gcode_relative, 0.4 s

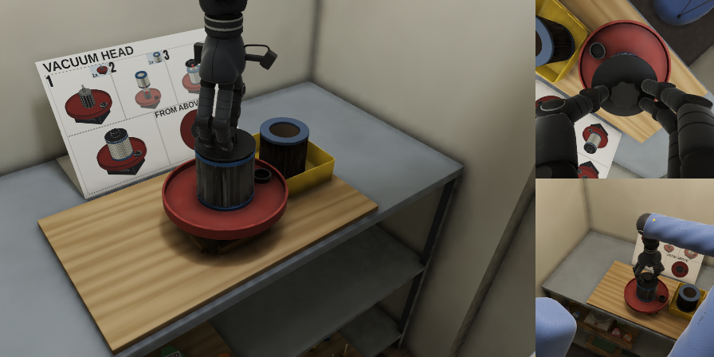R 745 -11 237, -1 0 -100, -63 78 0, 47, tips 0 -35 177, 15 34 178, -15 34 178. Base. Camera 116 386 679, 63 -50 -59, -59 -80 5

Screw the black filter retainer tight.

G91 G1 X0.1 Y0.9 Z-0.2 A0.1 B0.2 C43.5 S47.6
